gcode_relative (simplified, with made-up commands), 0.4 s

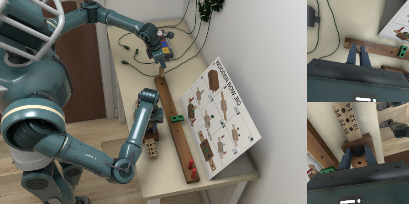R 438 -52 59, 0 0 -100, -99 13 0, 35. L 568 239 152, 35 1 -94, 0 -100 -1, 11. Base. Camera 245 -873 1185, 16 65 -75, 98 -21 3

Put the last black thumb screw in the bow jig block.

T1 G91 G1 X0.0 Y0.0 Z0.0 A0.0 B0.0 C22.6 S35.1
T2 G91 G1 X0.0 Y0.0 Z0.0 A0.0 B0.0 C0.0 S0.3
